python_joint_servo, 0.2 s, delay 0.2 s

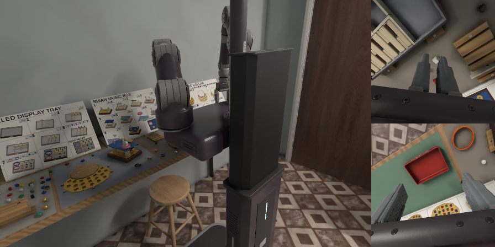R joints 35 12 21 121 0 25 -18, 306 -363 176, 1 -1 -100, 30 95 0, 94. L joints -29 43 23 81 1 32 -20, 446 -28 72, -1 -1 -100, 74 67 -1, 16. Torso joints 788. Base. Camera -462 536 497, 74 -56 -36, -62 -78 -7
right.servo_j([0.615, 0.211, 0.367, 2.118, -0.001, 0.434, -0.311])
right.gripper.move(0.094)
left.servo_j([-0.507, 0.758, 0.406, 1.419, 0.016, 0.560, -0.343])
left.gripper.move(0.016)
torso.move(0.788)
base.move(0.000, 0.000, 0.000)

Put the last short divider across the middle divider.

left.servo_j([-0.348, 0.950, 0.285, 1.165, 0.011, 0.747, -1.074])
